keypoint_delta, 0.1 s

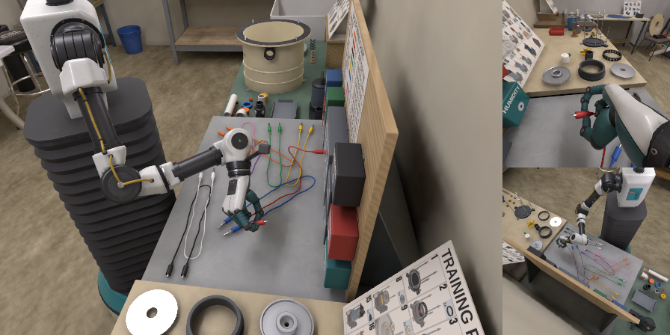R -20 693 590, 47 83 -29, -55 2 -83, 0, tips 15 35 106, 27 55 107, 7 46 63, -10 43 55, -22 42 50. Base. Camera 1583, -3 64 77, 100 5 0

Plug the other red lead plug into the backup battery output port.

R500499500497501496502501503t505512493i494490493m500499500r500500500l501500500 B500500501
